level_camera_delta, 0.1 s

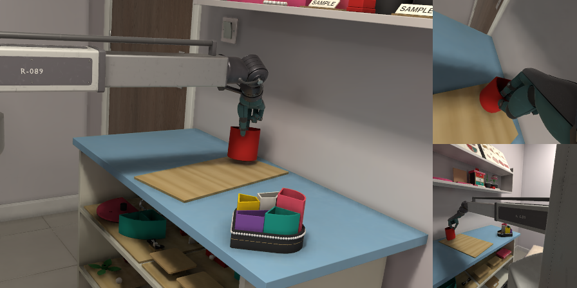R 113 375 1530, 0 100 1, 13 -1 99, 0, tips 15 41 121, 23 56 121, 7 54 122, -8 28 67, -17 30 58. Base. Camera 490, 2 27 96, 100 -8 0

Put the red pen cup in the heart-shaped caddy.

R501485491500510500501t501515494i500493498m499493497r500500498l500501500 B500500500
